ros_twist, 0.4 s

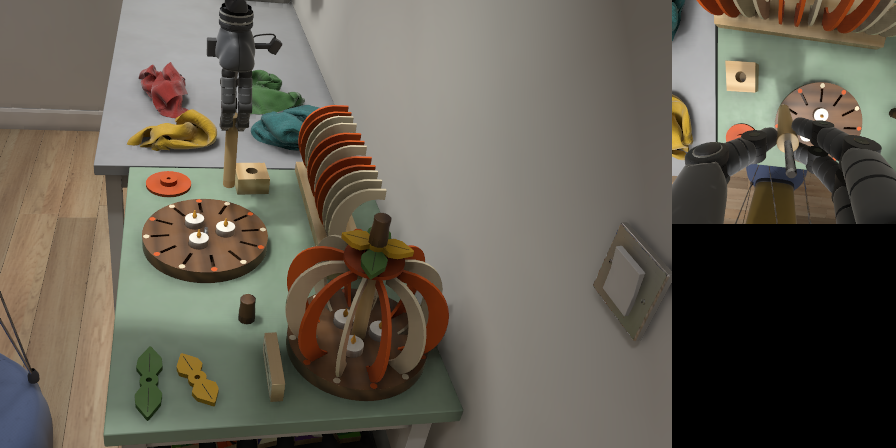R 686 23 227, 1 0 -100, 6 -100 0, 12, tips 0 -18 176, 15 18 178, -15 16 178. Base. Camera 580 -1170 830, 23 79 -57, 97 -19 13

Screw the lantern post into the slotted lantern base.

twist: {linear: {x: -0.083, y: -0.155, z: -0.002}, angular: {x: 0.00, y: -0.01, z: 1.81}}
gripper: {position: 0.000}
thumb: {thumb_x: 0.000, thumb_y: 0.000, thumb_z: 0.000}
index: {index_x: 0.000, index_y: 0.000, index_z: 0.000}
middle: {middle_x: 0.000, middle_y: 0.000, middle_z: 0.000}
cmd_vel: {linear: {x: 0.000, y: 0.000}, angular: {z: 0.000}}
